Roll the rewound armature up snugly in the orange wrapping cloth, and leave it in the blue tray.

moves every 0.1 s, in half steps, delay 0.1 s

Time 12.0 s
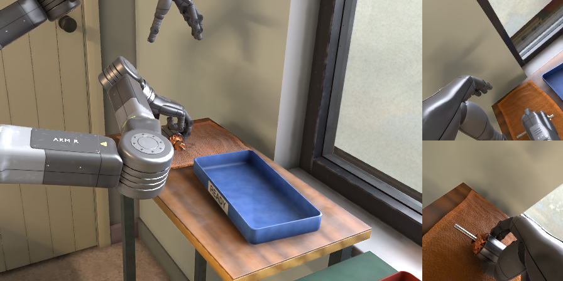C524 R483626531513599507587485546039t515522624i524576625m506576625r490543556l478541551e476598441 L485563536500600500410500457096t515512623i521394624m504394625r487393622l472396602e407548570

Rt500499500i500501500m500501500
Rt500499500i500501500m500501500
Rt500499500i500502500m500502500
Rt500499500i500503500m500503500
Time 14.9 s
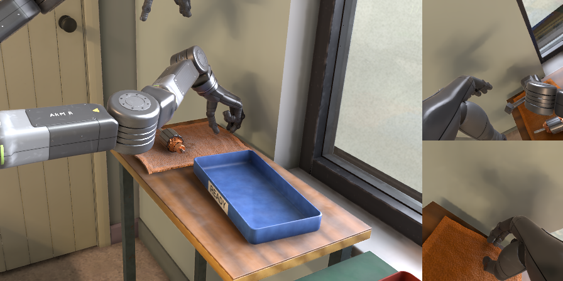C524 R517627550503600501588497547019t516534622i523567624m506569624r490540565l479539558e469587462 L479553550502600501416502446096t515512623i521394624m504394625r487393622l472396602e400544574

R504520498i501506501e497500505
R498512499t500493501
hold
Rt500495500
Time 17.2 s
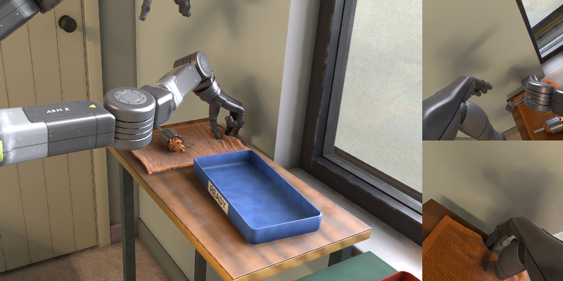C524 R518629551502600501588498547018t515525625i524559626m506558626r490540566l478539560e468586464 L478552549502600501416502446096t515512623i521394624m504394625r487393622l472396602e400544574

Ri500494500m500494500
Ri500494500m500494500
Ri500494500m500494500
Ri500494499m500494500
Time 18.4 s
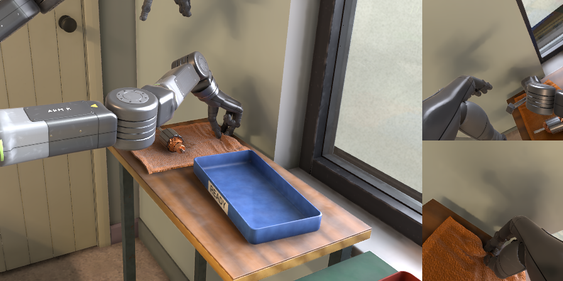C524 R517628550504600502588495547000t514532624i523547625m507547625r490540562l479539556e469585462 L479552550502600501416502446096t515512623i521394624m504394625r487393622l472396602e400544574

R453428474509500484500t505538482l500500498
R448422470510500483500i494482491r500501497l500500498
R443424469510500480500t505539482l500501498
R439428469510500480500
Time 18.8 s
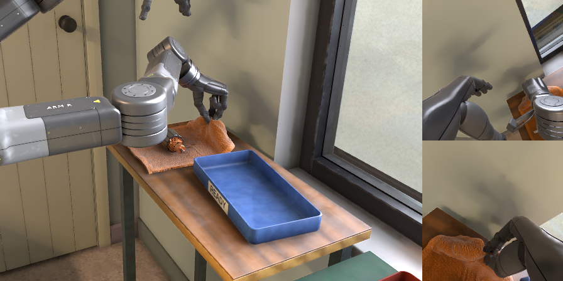C524 R508614545516598509587481546000t514532624i523546624m506547625r491540558l479539553e474579451 L478552549502600501416502446096t515512623i521394624m504394625r487393622l472396602e400544574

R434438465512500477500m497482488r499501499l500501499
R427452460514500473500t505539481l500501499
R418468456515500472500r500501499
R415484457515500472500r500501499l500501499
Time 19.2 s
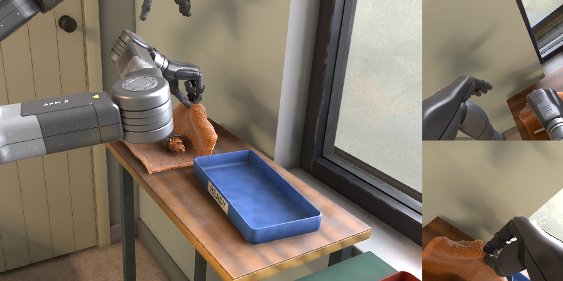C524 R494602538534592518581461543000t514533624i523547625m506547626r490541557l479541552e477573442 L479552549502600501416502446096t515512623i521394624m504394625r487393622l472396602e400544574

R416500460513502475500
R419518459508502481500r500501499e495472504
R422536461504500488500r500502499e487448515
R431552466502500494500e485456524
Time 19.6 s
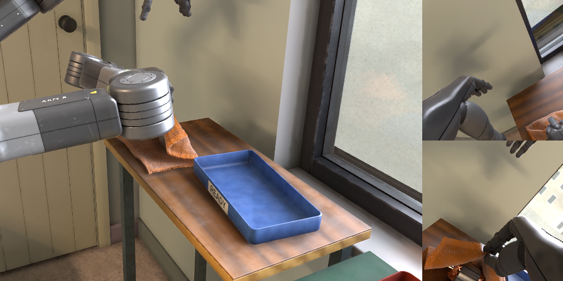C524 R478604529549583526574445539000t514533624i523547625m506547626r490542556l478541551e477570439 L479552549502600501416502446096t515512623i521394624m504394625r487393622l472396602e400544574

R445564473e486478534
R464562482e493502530
R475552487498500503500t505535484i495485492m498484489r499500501l500500501e497514522
R479532488495500507500t503519493i499500499m499498495l500500503
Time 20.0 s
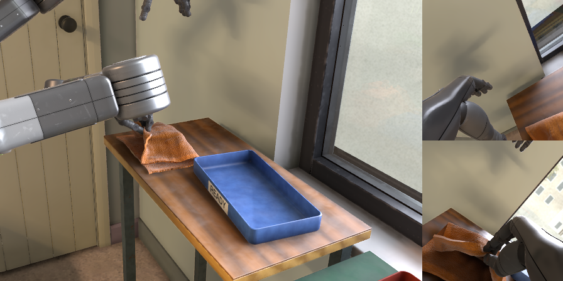C524 R468617524550582527573443538000t515533624i523547625m506548626r490543556l478541551e474564445 L479552550502600501416502446096t515512623i521394624m504394625r487393622l472396602e400544574

R479514488494500508500t501498500i501514502m500515499r500499505l501498507
R477510488493500513500t500488501i501522501m500521500r500498505l501498505
R478508489493500513500t500484501i500521499m500522500l500499503
R481508489493500513500t500488500m500513500r500499502l500500502
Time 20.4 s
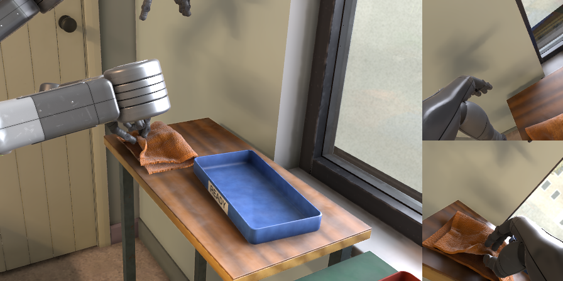C524 R463621522544587523577450541020t515529624i524564626m506564625r490542561l479540557e474566446 L478552549502600501416502446096t515512623i521394624m504394625r487393622l472396602e400544574

R481506489495500511500t500502500i499498499m500498500r500500502
R483502490495500511500t500501500i500499500m500499500r500500502
R492486494499500502500t500495500i500505500m500505500r500500502l501500501
R508460503508500486500r500500502
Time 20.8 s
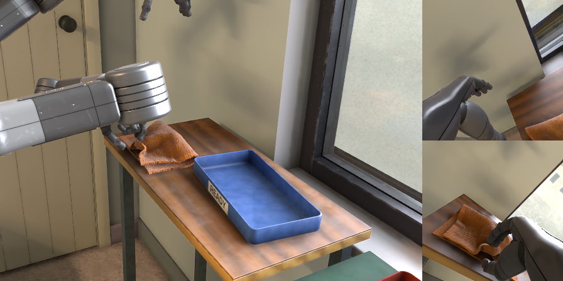C524 R459622520537591520580458543030t515524624i524569625m506570625r490541563l478540558e475567446 L479552550502600501416502446096t515512623i521394624m504394625r487393622l472396602e400544574

R519446508512500477500m500505500l500500501e488454503
R519454508510500480500e485450504
R511470505507500487500r500499501e487468505
hold
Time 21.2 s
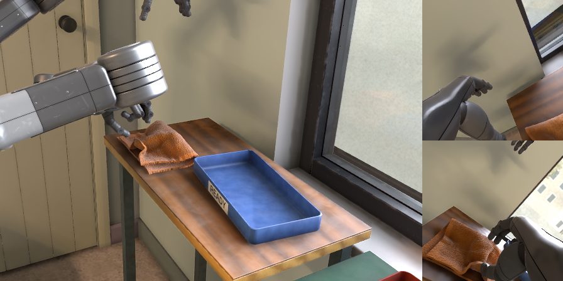C524 R463613522549583525574445539044t515518624i524577625m506576625r490541565l478540559e473559446 L479552550502600501416502446096t515512623i521394624m504394625r487393622l472396602e400544574

Rr500499501
hold
hold
hold
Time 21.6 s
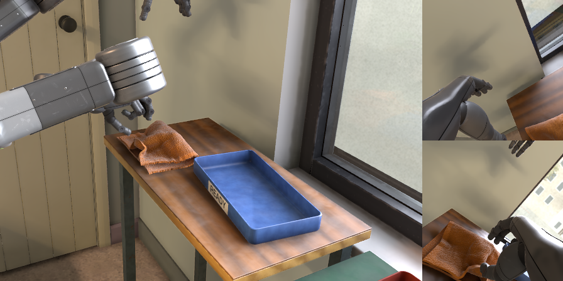C524 R464612522550583526573444539044t515517624i524577625m506576625r490540566l478540559e472558447 L479552549502600501416502446096t515512623i521394624m504394625r487393622l472396602e400544574

hold
Rt512506501i501509501m500504501r500500501
Rt539525494i502530497m500515502r500499513l501498504
Rt552547479i502549486m500551496r497522546l498506528
Rt540562462i502553475m499567481r493573549l489538544
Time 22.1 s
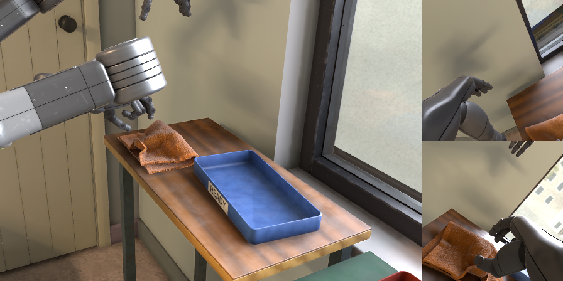C524 R464612522550583526573444539046t541530623i525596625m506587627r490539574l479538562e472558447 L479552549502600501416502446096t515512623i521394624m504394625r487393622l472396602e400544574

Rt503565454i501536477m498556475r493603515l477573527
Ri500517485r495583486l482572502
Rt487521484i500506493m499509491r499539478l494548482
Rt494507494m500503497r500510491l501515490
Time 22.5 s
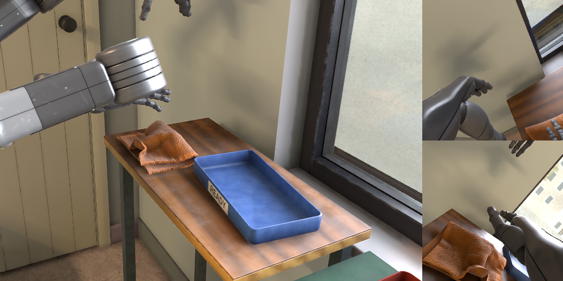C524 R464612522550583526573444539030t560600576i526640602m504651604r482640603l459611596e472558447 L479552549502600501416502446096t515512623i521394624m504394625r487393622l472396602e400544574

Rt497502499l501507493
R501508498t498502499
R506522499t499500501i500503496
R510546500
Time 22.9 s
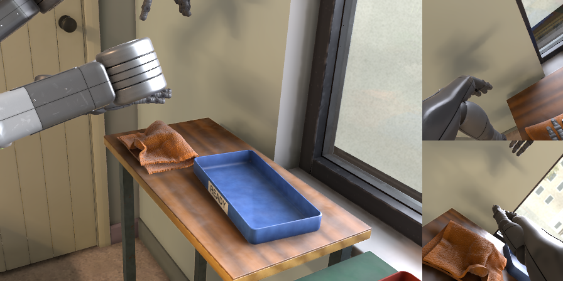C524 R464614522550583526573444539028t556604573i526641600m505653602r482645598l460622586e472558447 L479552549502600501416502446096t515512623i521394624m504394625r487393622l472396602e400544574

R513568502
R515582503
R516580502
R512566501
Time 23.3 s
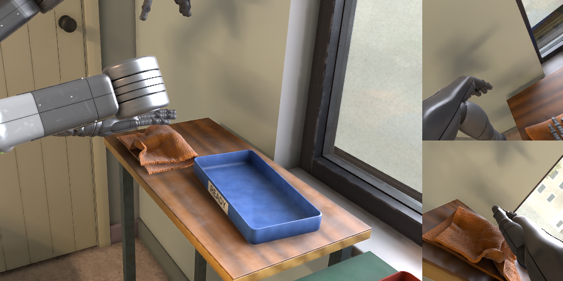C524 R467629523550583526573444539029t556604574i526641600m505653602r482645598l460622585e473566449 L479552550502600501416502446096t515512623i521394624m504394625r487393622l472396602e400544574

R509552501
R518536506
R531524512
R545516520i501501498
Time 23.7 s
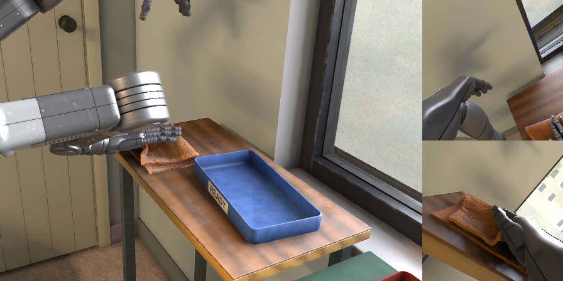C524 R471638524551582527572443538030t556604574i526645595m505653602r483645598l460622585e474573451 L478552549502600501416503446096t515512623i521394624m504394625r487393622l472396602e400544574

R556512525
R560510526m500499500
R560508526i501497502
R557508526i500497503
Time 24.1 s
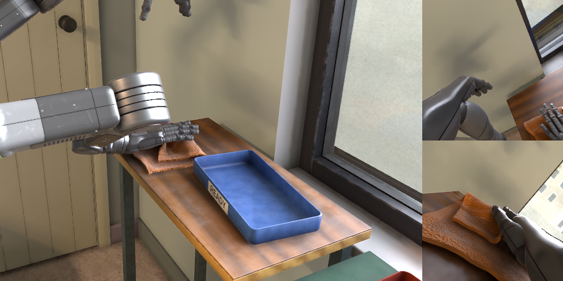C524 R482639530551581527572442538031t556604574i527647592m505653602r483645598l460622585e474573450 L479552549502600501416502446096t515512623i521394624m504394625r487393622l472396602e400544574

R559508527i500496503
R559506527t499500501i500496503
R559506525i501498501
R548506519i501500497
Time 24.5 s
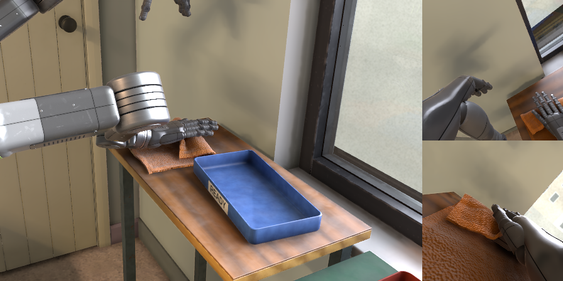C524 R494638537550582527572443538029t558604573i527644597m505653602r483645598l460622585e474573449 L478552549502600501416502446096t515512623i521394624m504394625r487393622l472396602e400544574

R533504512t496500502
R514506500t496500503i500503495
R494510488i500500501
R471512479i499500502
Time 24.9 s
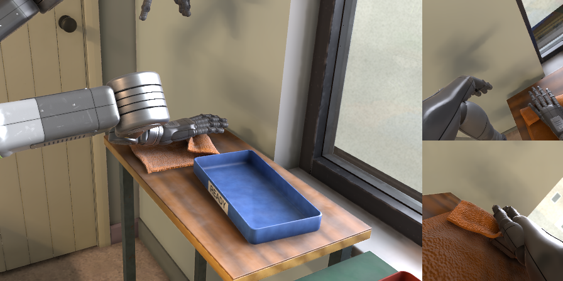C524 R499638539550582527573443539030t556604574i527645593m505653602r483645598l460622585e474573450 L478552550502600501416502446096t515512623i521394624m504394625r487393622l472396602e400544574

R455512470i499498503
R447510464t498499503
R444508465i500499501
R444508465i500499501
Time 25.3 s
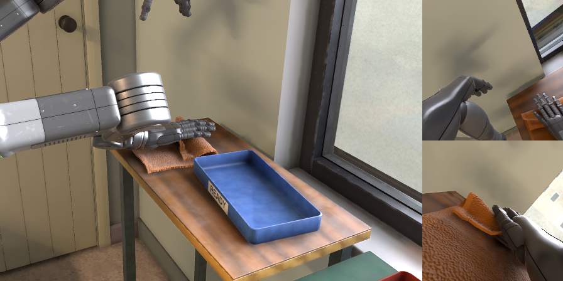C524 R490639534550582527573443538029t556604574i527644596m505653602r483645597l460622585e475573449 L479552550502600501416502446096t515512623i521394624m504394625r487393622l472396602e400544574

R443506467t497500503
R443504467
R442502468t499500501i500498503r499499501
R442500468t497502499i500497504
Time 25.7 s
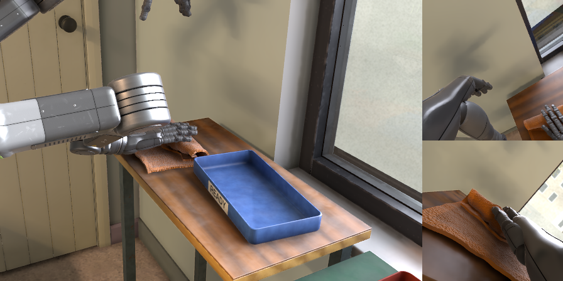C524 R478639528550582527573443538031t554603577i527646594m505653601r483646597l460622585e475573449 L479552549502600501416502446096t515512623i521394624m504394625r487393622l472396602e400544574

R442500468t499502498i500496505m500500501
R440500470i499495507
R440500467i499493508
R450502474t502500499i499492509m499496505
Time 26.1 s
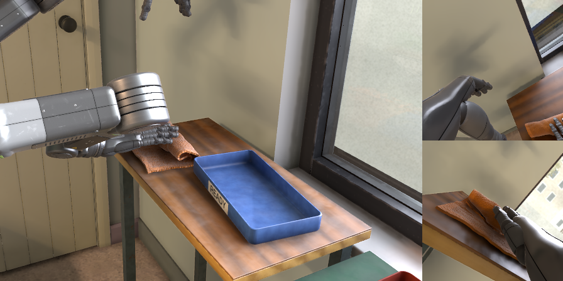C524 R467638522551582527572443538032t553605575i527647592m504657598r482645597l460622585e474574452 L479552549502600501416502446096t515512623i521394624m504394625r487393622l472396602e400544574

R467502481i499493508m500495506r501499501
R483494490i499493508m500495506
R493482495m500495506
R509466504497500505500t501499500m500495506
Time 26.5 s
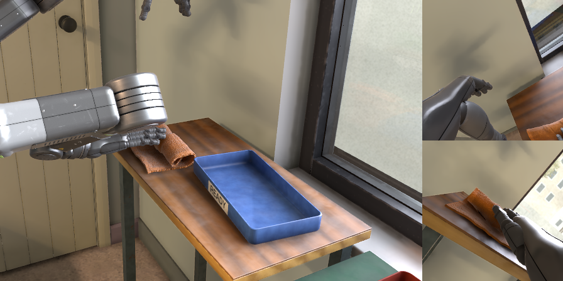C524 R461637519551582527572443538028t555604574i526642599m504654601r482644598l460622585e473575454 L479552549502600501416502446096t515512623i521394624m504394625r487393622l472396602e400544574

R526454511496500509500i500497503r500501499
R542450520493500513500i500501499m500501499
R551452524492500514500i501504495m500503497
R542464520495500511500i501505495
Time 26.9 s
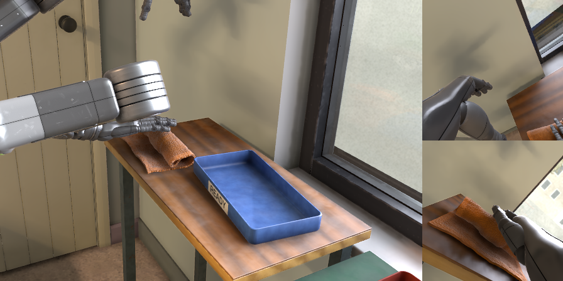C524 R467629522545586523576449540027t556604574i526639602m504651605r482645597l460622585e474568448 L479552549502600501416502446096t515512623i521394624m504394625r487393622l472396602e400544574

R528476513498500506500t499500500m500501498
R511488505m500502497
R502494501500500500500i500501499
Rt500501501i500501498m500502497
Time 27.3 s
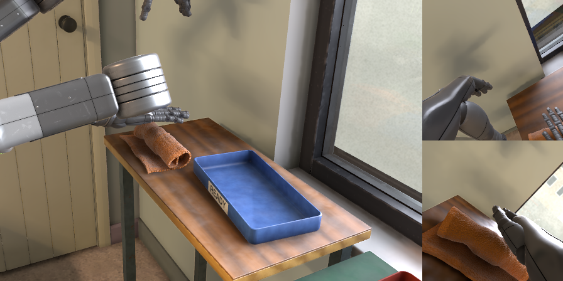C524 R473625525541589522578454541029t555604574i527644597m504652604r482645597l460622585e475564444 L479552549502600501416502446096t515512623i521394624m504394625r487393622l472396602e400544574

hold
hold
Ri500501498
R498500499
R501502498
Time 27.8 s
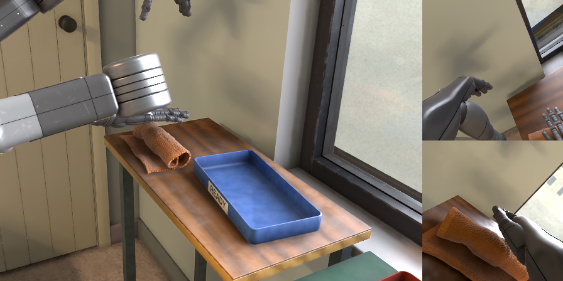C524 R473625525541589522578454541028t555604574i527642599m504651605r482645597l460622585e475563444 L479552549502600501416502446096t515512623i521394624m504394625r487393622l472396602e400544574

hold
Ri500502497
hold
hold
R500510500502500497500
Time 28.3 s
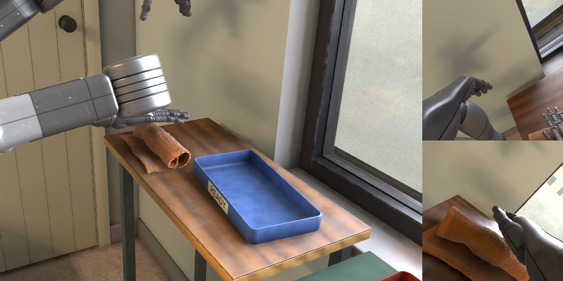C524 R473625525541589522578454541027t555604574i526641600m504651605r482645597l460622585e475564444 L479552549502600501416502446096t515512623i521394624m504394625r487393622l472396602e400544574

R505526503505500493500
R509548504507500487500
R514558505507500483500
R509552504507500487500
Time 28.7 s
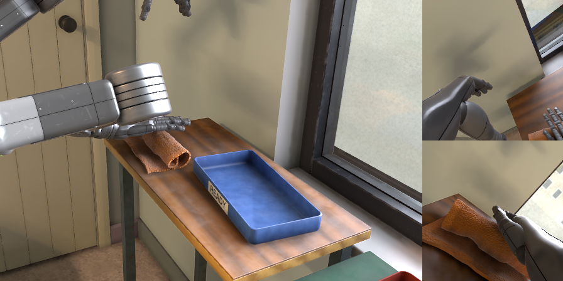C524 R475633526547585525575447540027t555604574i526641600m504651605r482645597l460622585e475568446 L479552549502600501416502446096t515512623i521394624m504394625r487393622l472396602e400544574

R500534500
R490522490t500500501
R482516484
R467516477t498500502i501503496
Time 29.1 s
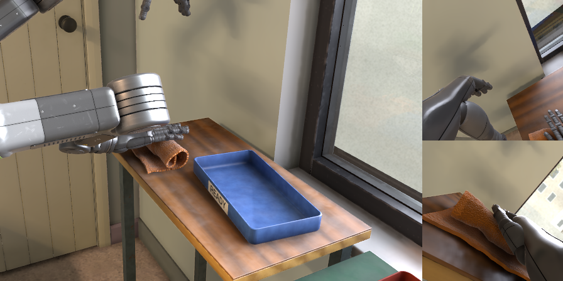C524 R474637526551582528572442538028t558604573i526642599m504651605r482645597l460622585e474574450 L478552549502600501416503446096t515512623i521394624m504394625r487393622l472396602e400544574

R452516471m500503495e497520510
R443514467t497500502i501502496m500504495e497524515
R441514465m500503496
R441512465t500500501i501500498m500503495e490512525
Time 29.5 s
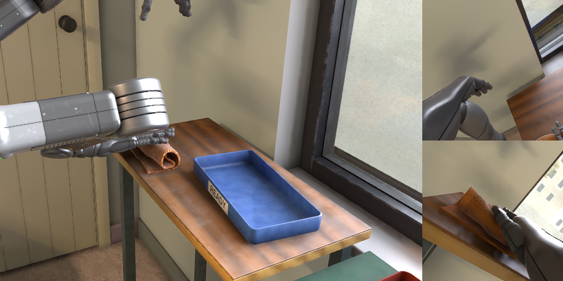C524 R465638521551581528572442537032t555604575i526646594m504655601r482645597l460622585e474576452 L479552549502600501416502446096t515512623i521394624m504394625r487393622l472396602e400544574

R443510469t499500500i501499500m500501496e482492536
R454508475t500500499i501499500e483486534
R467504481i501499500r500498502e486486527
R483494490t499501500i502499500m500498502e490476515
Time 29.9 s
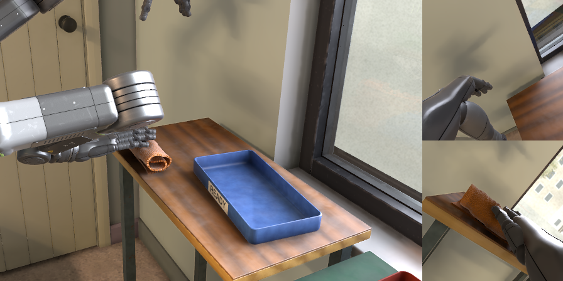C524 R455638515551581528572442537034t556603575i526648591m504656597r482647594l460623585e471576458 L479552549502600501416502446096t515512623i521394624m504394625r487393622l472396602e400544574

R493482495t498501500i502499499m500496506r500496504e493464503
R501462498495500507500t498501500i502499498m500496507r500497504e495438489
R508446503493500510500t501500500i502501496m500498504r500498503e500426473
R517440507489500519500i500500499m500501500r500500501e510432445
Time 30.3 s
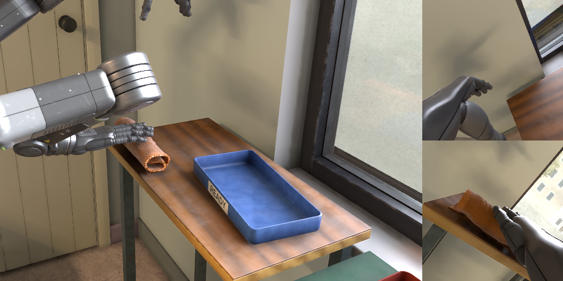C524 R454633515549583526574445539030t554604575i528646593m504653603r483644598l460623585e469568460 L479552550502600501416502446096t515512623i521394624m504394625r487393622l472396602e400544574

R526444511486500527500i499498503m500501499r500501499e514440429
R532442513485500531500t499500500i499499503e520462421
R532442513484500533500t501500500i499497504e518478430
R532442513484500533500t500500499i499498503e511484439 Le503504500
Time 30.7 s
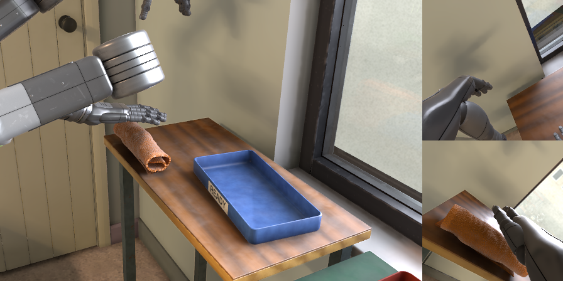C524 R459622518531594516583465544030t555604575i528646594m504653602r482645598l460623585e471555447 L478552549502600501416502446096t515512623i521394624m504394625r487393622l472396602e400544574

R531440515486500530500t501500500
R523454512487500525500
R516466509492500519500
R507482505t499500500
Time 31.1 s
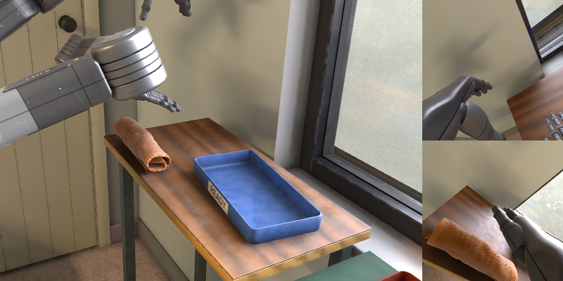C524 R464611520511599506588488546030t556604574i527643597m504653602r482645598l460623585e473552437 L479552549502600501416502446096t515512623i521394624m504394625r487393622l472396602e400544574

R503494500499500502500t500499500
Rt499500500
hold
hold
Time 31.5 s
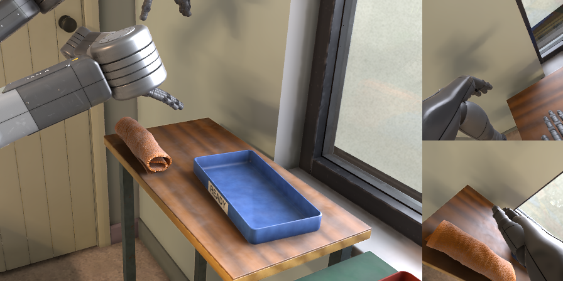C524 R465610521509600505588490546030t555603574i527643597m504653602r482645598l460623585e473551436 L479552549502600501416502446096t515512623i521394624m504394625r487393622l472396602e400544574

Rt506497502i500497503m500499501
Rt521476515i499489511m501491508r500486512l501497503
Rt519446533i498475521m501476517r503443523l504473517
Rt493420545i497467523m502466520r506406498l513432510
